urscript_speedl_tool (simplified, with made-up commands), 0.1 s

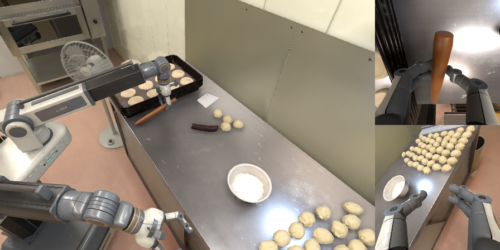R -7 652 192, 77 63 -10, -36 30 -88, 41, tips 0 -30 146, 12 29 146, -12 29 146. L -117 779 912, -1 100 0, 49 0 -87, 20, tips 0 22 144, 12 -14 147, -12 -17 145. Camera 854, 0 72 70, 100 0 0

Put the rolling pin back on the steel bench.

right: speedl(in_tool([0.000, 0.000, 0.000, 0.00, 0.00, 0.00]), a=5)
right: rq_move(170)
right: set_thumb([0.000, 0.000, 0.000])
right: set_index([0.000, 0.000, 0.000])
right: set_middle([0.000, 0.000, 0.000])
left: speedl(in_tool([0.031, -0.008, 0.094, 0.02, -0.22, 0.00]), a=5)
left: rq_move(245)
left: set_thumb([0.000, 0.000, 0.000])
left: set_index([0.000, 0.000, 0.000])
left: set_middle([0.000, 0.000, 0.000])
